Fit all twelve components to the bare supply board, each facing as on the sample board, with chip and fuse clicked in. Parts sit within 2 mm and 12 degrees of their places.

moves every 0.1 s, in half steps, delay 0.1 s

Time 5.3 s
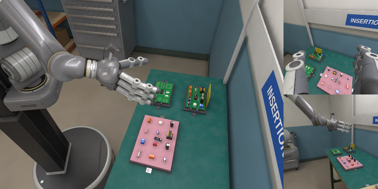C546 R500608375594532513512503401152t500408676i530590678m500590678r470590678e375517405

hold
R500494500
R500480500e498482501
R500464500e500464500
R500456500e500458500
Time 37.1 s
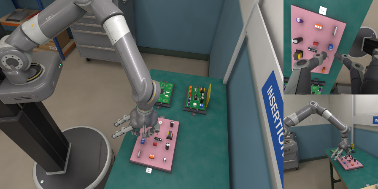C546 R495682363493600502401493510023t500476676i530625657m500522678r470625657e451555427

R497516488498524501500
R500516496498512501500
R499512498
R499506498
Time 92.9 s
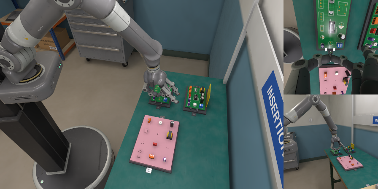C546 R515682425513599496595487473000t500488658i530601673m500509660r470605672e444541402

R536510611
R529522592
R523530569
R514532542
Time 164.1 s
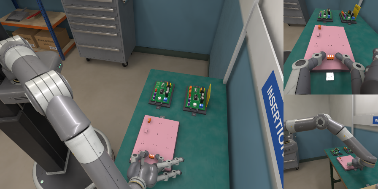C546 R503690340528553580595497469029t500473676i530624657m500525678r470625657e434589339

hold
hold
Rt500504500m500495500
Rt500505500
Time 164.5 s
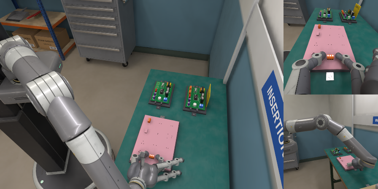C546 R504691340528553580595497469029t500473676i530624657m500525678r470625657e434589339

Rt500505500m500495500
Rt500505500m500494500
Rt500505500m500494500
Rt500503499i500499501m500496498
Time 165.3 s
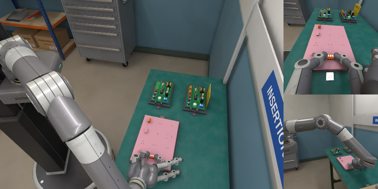C546 R504691340528553580595497469017t500478676i530620661m500519678r470619662e434589340

Ri500492506r500492506
Ri500492505r500492506
Ri500492505r500492505
Ri500505497r500503498
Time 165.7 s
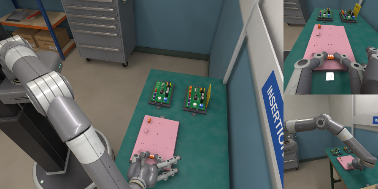C546 R504691340528553580595497469017t500478676i530610667m500519678r470611668e434589340

Ri500506496
Ri500506496
Ri500506495r500504497
Ri500506495
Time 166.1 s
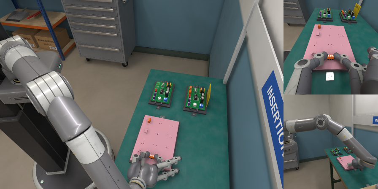C546 R504691340528553580595497469017t500478676i530615664m500519678r470614666e434589340

Ri500506496
Ri500503498r500502498
hold
hold
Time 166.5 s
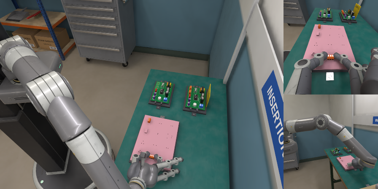C546 R504691340528553580595497469017t500478676i530621660m500519678r470616664e434589340

hold
R500496500
R500490500
R500476504500502500500
R500464513500506500500
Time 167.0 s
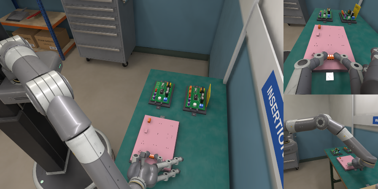C546 R504690340528553580595497469017t500478676i530621660m500519678r470618663e434588340

R502458532500512500500
R506458553500518500500
R506468573500526500500
R506482586500532500500
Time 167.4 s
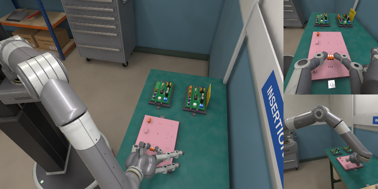C546 R505682347536553577592497460017t500478676i530621660m500519678r470618663e434573344

R507492597500536500500
R507498601500538500500
R507500606500538500500
R506500608501538502500
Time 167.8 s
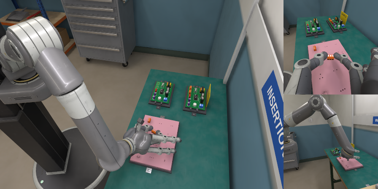C546 R507679368556553564577496436017t500478676i530621660m500519678r470618663e433556354

R505500598501536502500
R505500589500530500500e499478521
R506500581500528500500e504486522
R507500579500530500500e518490538
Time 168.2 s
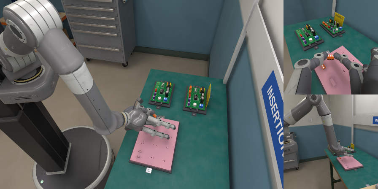C546 R508679389571553547557497418017t500478676i530621660m500519678r470618663e433548361

R509498578500528500500e526492549
R508500576500528500500e531498554
R507500574499528498500e534504561
R508500576499528498500e537506567
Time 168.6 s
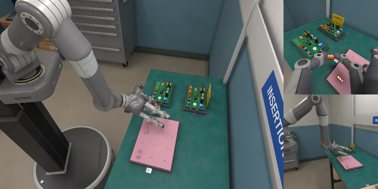C546 R510679406579553531538497407017t500478676i530621660m500519678r470618663e438546372

R509500578500530500500e538510573
R511500577500530500500e536512578
R512500579499530498500e533514586
R512498583499532498500
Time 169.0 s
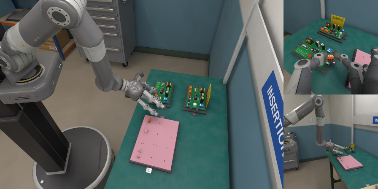C546 R511679423584554513517497402017t500478676i530621660m500519678r470618663e446548387

R513498585500532500500
R514500589502534499500
R514504593501536497500
R514512593499534498500
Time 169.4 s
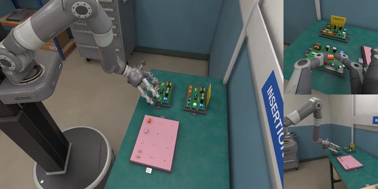C546 R514680441584554492493497400017t500478676i530621660m500519678r470618663e451552408

R513524581500530500500
R508530558500522500500
R504532531499512498500e514546538
R503528514499506498500
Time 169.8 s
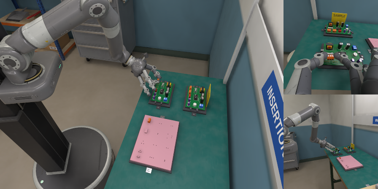C546 R515684458580553474471496404017t500478676i530621660m500519678r470618663e454561429

R502518504502502499500
R502508499
hold
hold
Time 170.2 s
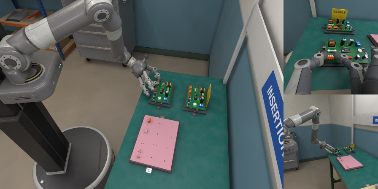C546 R516689460580553472469497405017t500478676i530621660m500519678r470618663e456566431

hold
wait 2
R501500502
R501502502
hold
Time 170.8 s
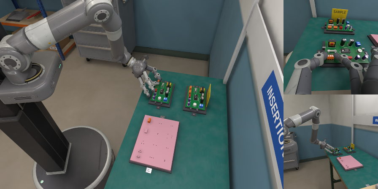C546 R516689460580553472469497405017t500478676i530621660m500519678r470618663e456566431

R500504500
R500504500
R500506500
R500506500
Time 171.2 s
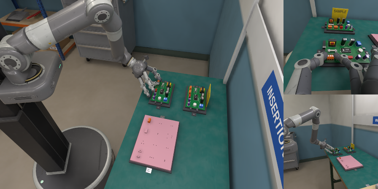C546 R516690460580553472469497405017t500478676i530621660m500519678r470618663e456567431

R500506500
hold
hold
Rt500507498i500503498m500488496r500504496
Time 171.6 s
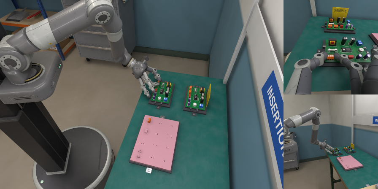C546 R516691460580553472469497405017t500479676i530621660m500519678r470618663e456568432

Rt500502499i500501499m500496499r500501499
Rt500499500i500499501m500501500r500500501
Rt500498500m500502500
Rt500497500m500503500
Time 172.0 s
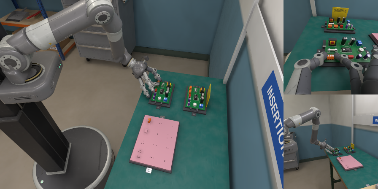C546 R516691460580553472469497405019t500478676i530622659m500520678r470619661e456568432

Rt500497500m500503500
Rt500497500
Ri500501499m500502500r500503498
Ri500502498r500504496
hold
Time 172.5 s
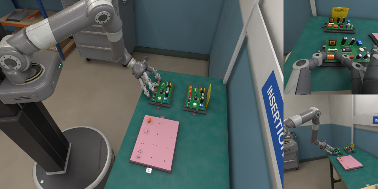C546 R516691460580553472469497405026t500474676i530621660m500524678r470619662e456568432

hold
R499494498i500501499r500502498
R499486498r500502498
R500474500i500501499
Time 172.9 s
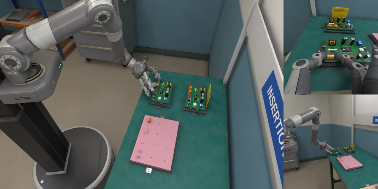C546 R516691460580553472469497405027t500473676i530623658m500524678r470617664e456568432

R500464500r500504497
R500458500i500501499r500505496
R500460500r500506495
R500470500r500505496e492478488
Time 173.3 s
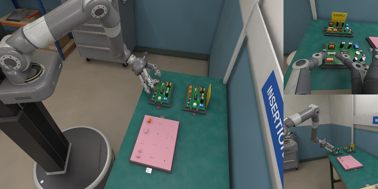C546 R516683460580553472469497405027t500473676i530624657m500524678r470617664e454561430

R500482500r500505496
R500492500r500505496
Rr500505496
hold
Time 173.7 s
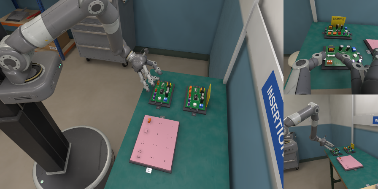C546 R516678460580553472469497405027t500473676i530624657m500524678r470622660e452558428

hold
Rt500499500m500501500
Rt500490504m500510503
Rt500469507m500531506
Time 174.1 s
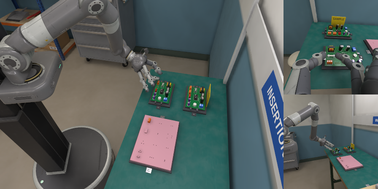C546 R516678460580553472469497405028t500473676i530624657m500525678r470625657e452558429

Rt500448504m500552503
Rt500445497m500554497
Rt500460494m500538494
Rt500476493
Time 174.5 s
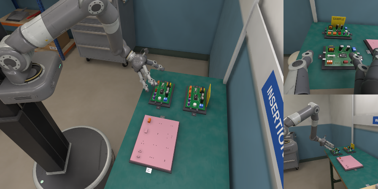C546 R516679460580553472469497405133t500423681i530624657m500579682r470625657e452558429

hold
Rt500495498m500502499
Rt500502499m500503497
Rt500501499m500495501
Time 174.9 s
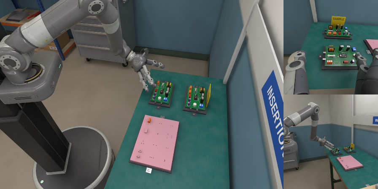C546 R516679460580553472469497405152t500407676i530624657m500590679r470625657e452558429

Rt500522507m500479506
Rt500528508m500479506
Rt500527507m500478505
Rt500519503m500478503
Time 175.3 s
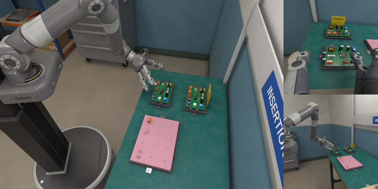C546 R516679460580553472469497405121t500428682i530624657m500573683r470625657e452558429

Rt500513501m500478502
Rt500511500m500479501
Rt500511499m500484499
Rt500512499m500489499
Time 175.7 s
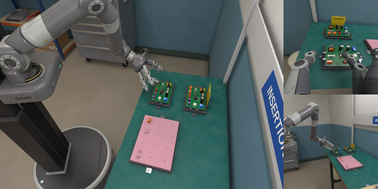C546 R516679460580553472469497405080t500444684i530624657m500547686r470625657e452558429

Rt500513498m500492498
Rt500514497m500493498
Rt500513496m500494498
Rt500490495m500504490
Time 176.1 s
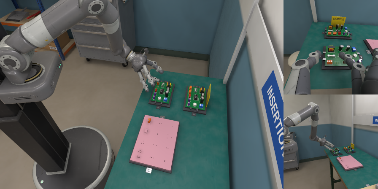C546 R516679460580553472469497405055t500458682i530624657m500536683r470625657e452558429

R500500496500502500500t500488495m500499477
R499498489502506504500t500496489
R494496474505516511500t500507485m500497487
R492494455508528516500t500511482m500492496
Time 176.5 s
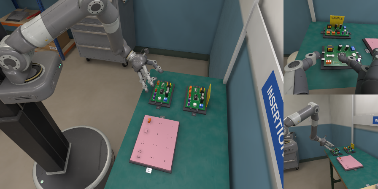C546 R515678458578555470465497406056t500454674i530624657m500533662r470625657e452557428

R489496436511540523500t500510486m500489499
R487498424516550528500t500507492m500489500e496480446
R486498416521554530500t500506497m500495500e498484432
R486500411523556529500t500505500m500497500e497486426
